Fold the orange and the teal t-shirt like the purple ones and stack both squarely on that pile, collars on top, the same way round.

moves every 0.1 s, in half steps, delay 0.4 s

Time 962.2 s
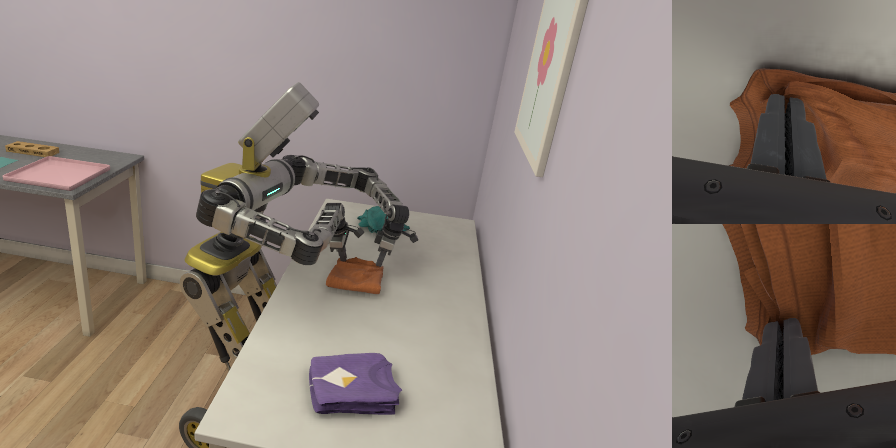C525 R529730687524594524481529406003e494679605 L560730681481598511476506403002e545672742

R503494515 L504494516
R502486513 L504486514
R502478508 L503478511
R503472506 L502472508
R501468505 L503468506
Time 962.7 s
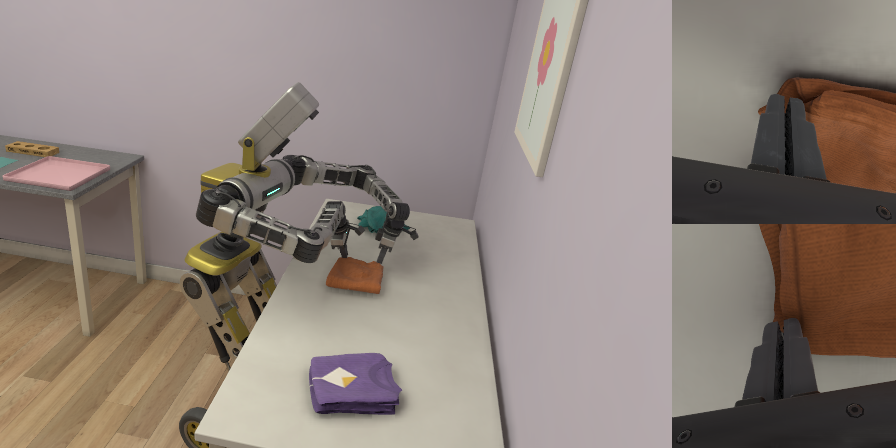C525 R530730693525593527481532407003e495680610 L561730687481598511476506403002e543672747

R501472503 L502472504
R500480500 L502480501
R500490500
L500498500
hold
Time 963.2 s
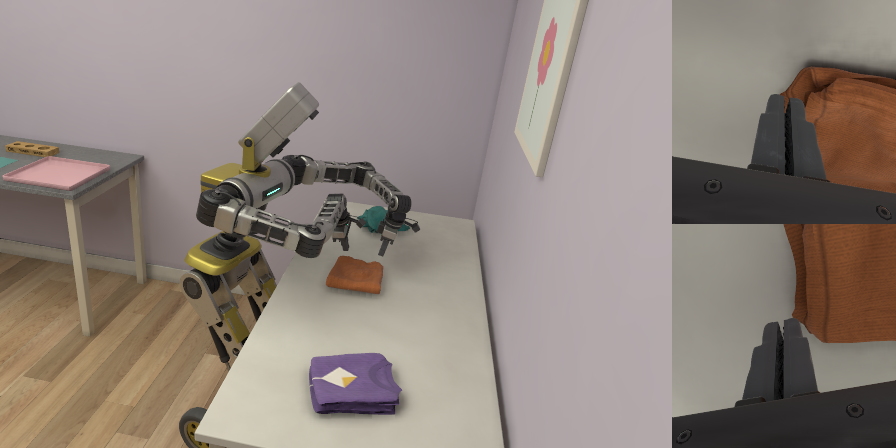C525 R530723695525593526481532407003e496677612 L562723689481598511476506403002e543669749

hold
R498498492497500501534 L498498492501500498534
R497496482 L498494483
R494492471496498502500 L495492472502498497500
R491490463495498504500 L494490462505498496500
R490490453494498503500 L492488454505498496500
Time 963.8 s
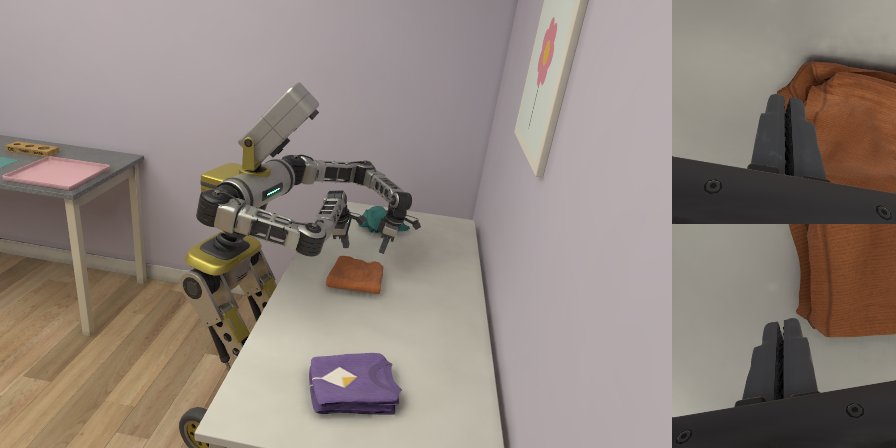C525 R530721695525593526481531407003e497676612 L562722689481598511477506403002e543668749

R487490446494498503500 L493490448505498496500
R485492443493498505500 L493492445505498496500
R486494441491498504500 L491494444506498494500
R486496444491498504500 L490496446506498494500e512492442
R486498444493496505500 L490498446505498496500e510482446
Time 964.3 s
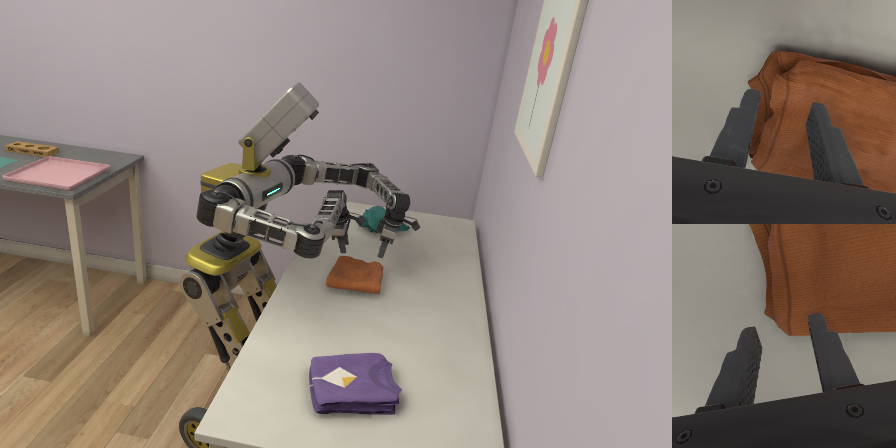C525 R528719685522595522482527405037e496674606 L560719679484598514478510403036e546668742

R486500444493496505500 L490500446505498496500e508478447
R487500442494498503500 L491500444503498495500e505486443
R487502439 L489502438502498497500e502492441
R485506434 L487506435e499504435
R486510432 L486508432e495506437
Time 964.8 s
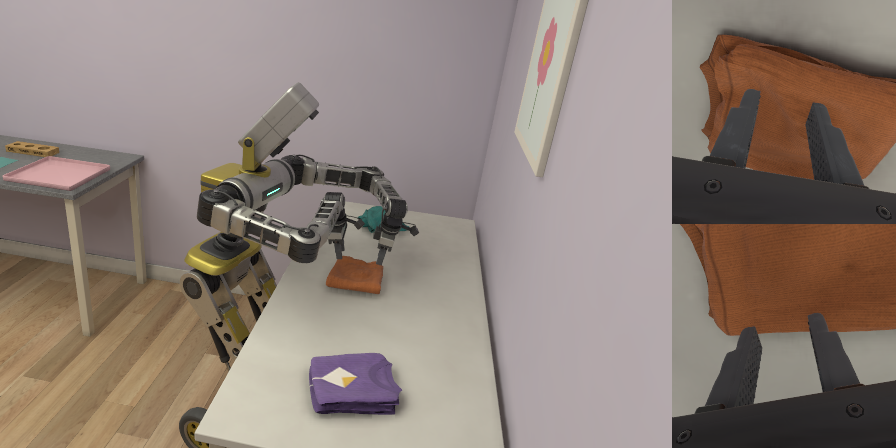C525 R524718670518597516483519403037e493672594 L558718664488598518481516403036e549666727

R486514436 L487514435
R488518449 L490520446
R491522463 L492524461
R497528482 L497528482
R499530495 L500530496
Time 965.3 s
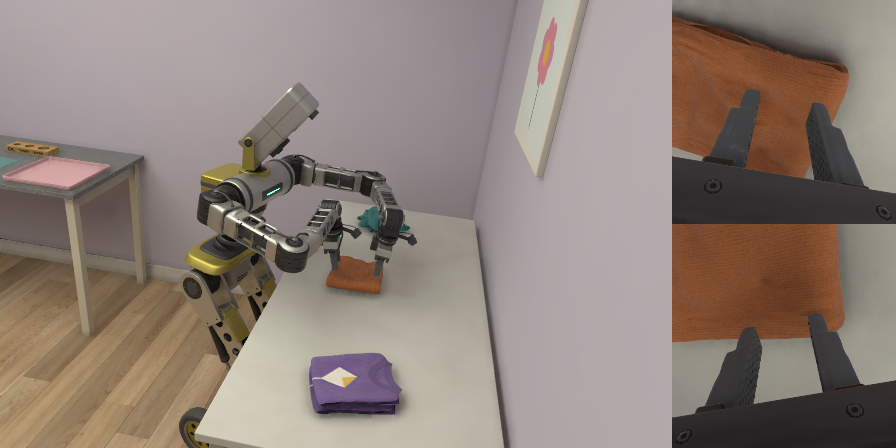C525 R520719652517598514484517403037e485672579 L554719647490597520482518403036e549665710

R502528501 L502528501
R502524501 L499522502
R500514500 L499512502
hold
hold
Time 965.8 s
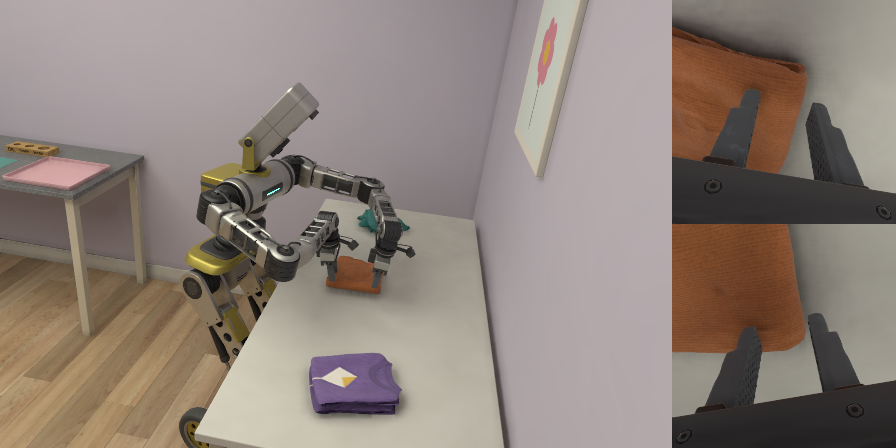C525 R518726646517598514484517403037e479675572 L553726640490597520482518403036e547668701

L500500500
L500502500
R501506503 L500508500
R501514503 L502514501
R501518503 L501516503
R501516503 L501516503
R501516503 L501518503
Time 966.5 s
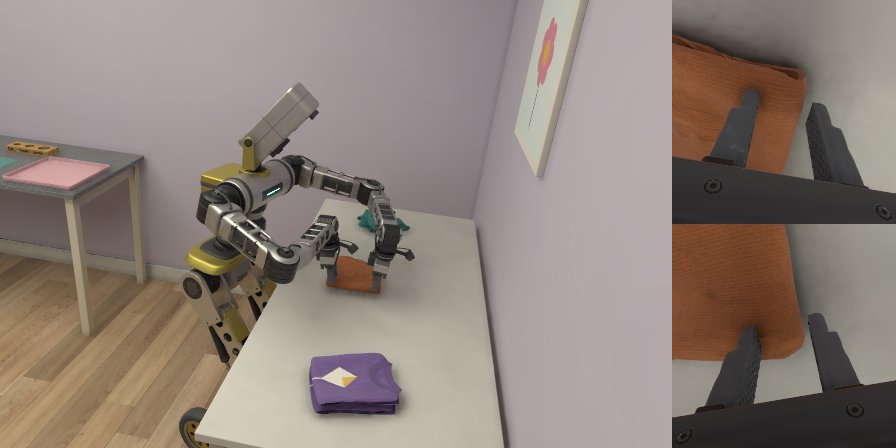C525 R518729646517598514484517403037e479677573 L553729640490598520482518403036e547670701

R501516503 L499516502
R501510503 L500510500
L500504500499500502500
L500500500
hold
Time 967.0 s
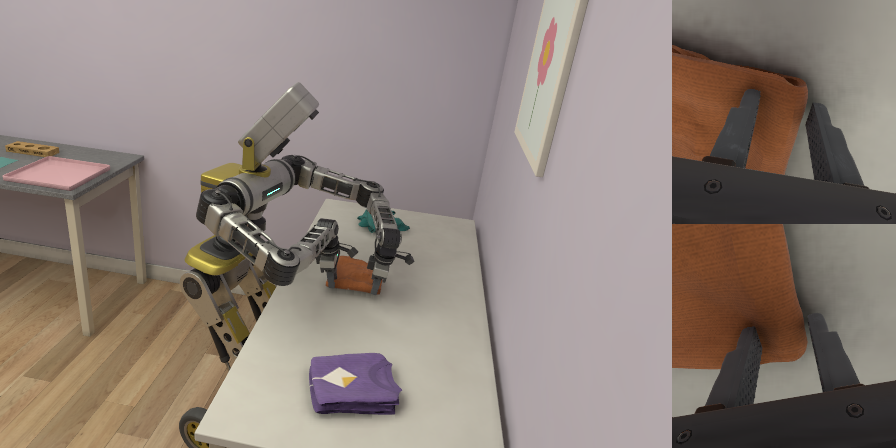C525 R519733646517598514484517403037e479679573 L553733641490598520482518403036e547672701

hold
R500502500 L500502500
R500504500
R500506500 L499504502
hold
hold
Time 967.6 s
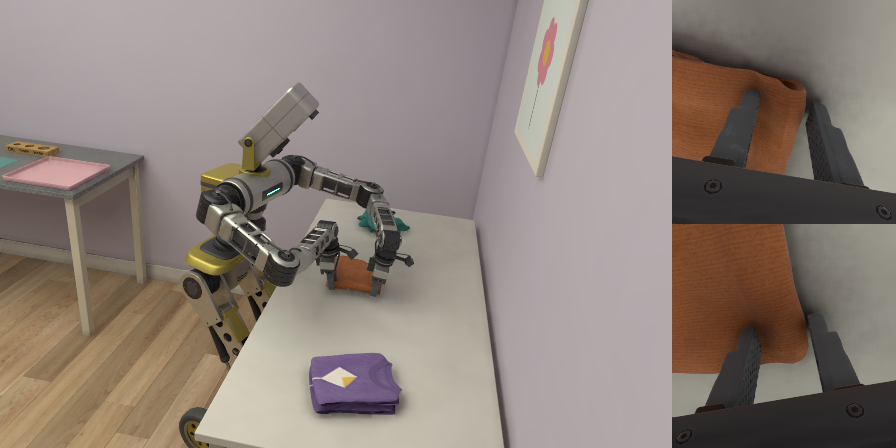C525 R519734647517598514484517403037e479680574 L553734641489598519482517403036e547672701

hold
R502502501
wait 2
R500500500500500500463 L500502500500500500464
R501500503 L501500503
R501500505 L501500505
R501504505 L501502505
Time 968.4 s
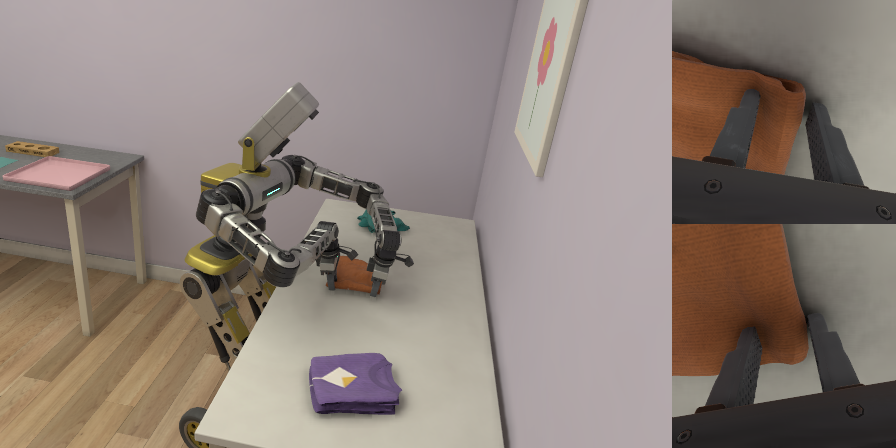C525 R519735647517598514484517403037e479680574 L553735641490598519482517403036e547672701

R501506505 L501504505
R500504507 L500502507
R500502507 L501502510
R500502507 L502502508
R501504505 L502502508
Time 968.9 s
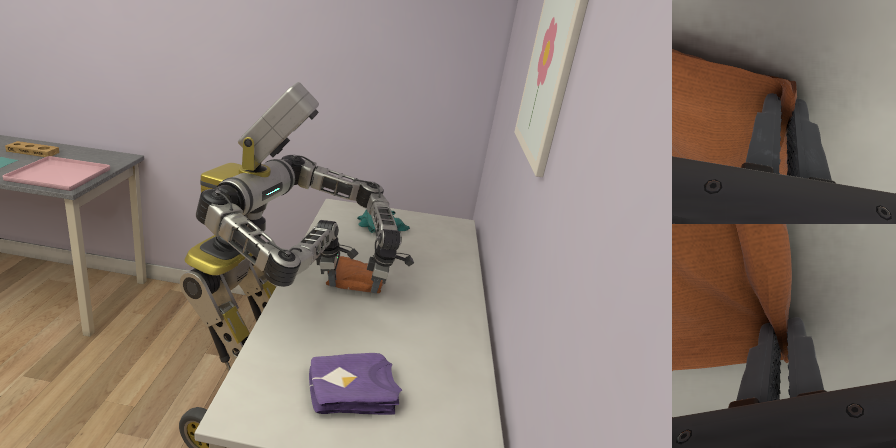C525 R519734648517597514484517403008e480680575 L553734642490598519482517403007e547672702

R502504504
hold
hold
hold
hold
